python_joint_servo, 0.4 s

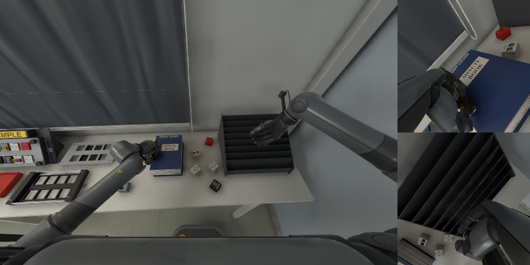R joints 20 76 -23 115 97 -80 122, 500 -250 253, -3 87 -50, 2 -49 -87, 13, tips 17 32 123, 25 62 125, 6 61 125, -14 62 121. L joints -6 48 -27 121 21 -56 29, 480 237 100, -1 0 -100, -97 25 1, 9, tips 17 -27 108, 25 -61 109, 6 -44 69, -13 -41 62. Torso joints 722. Base. Head 0 50. Camera 126 0 721, 64 0 -77, 0 -100 0
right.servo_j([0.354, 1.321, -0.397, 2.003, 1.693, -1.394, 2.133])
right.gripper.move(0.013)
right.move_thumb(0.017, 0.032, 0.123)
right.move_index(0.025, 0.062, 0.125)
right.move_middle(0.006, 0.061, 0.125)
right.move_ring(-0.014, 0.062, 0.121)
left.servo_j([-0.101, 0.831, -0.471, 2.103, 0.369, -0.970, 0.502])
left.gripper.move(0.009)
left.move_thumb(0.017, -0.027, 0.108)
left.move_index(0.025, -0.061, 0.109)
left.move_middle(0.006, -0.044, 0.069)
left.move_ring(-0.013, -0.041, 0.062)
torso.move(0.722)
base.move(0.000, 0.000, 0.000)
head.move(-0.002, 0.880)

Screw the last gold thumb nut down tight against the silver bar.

right.servo_j([0.356, 1.319, -0.399, 2.002, 1.692, -1.395, 2.134])
right.gripper.move(0.014)
right.move_index(0.024, 0.062, 0.125)
left.servo_j([0.202, 1.139, -0.608, 1.965, 1.363, -0.824, -0.564])
left.gripper.move(0.000)
left.move_thumb(0.018, -0.033, 0.105)
left.move_index(0.025, -0.054, 0.106)
left.move_middle(0.006, -0.044, 0.066)
left.move_ring(-0.013, -0.041, 0.058)
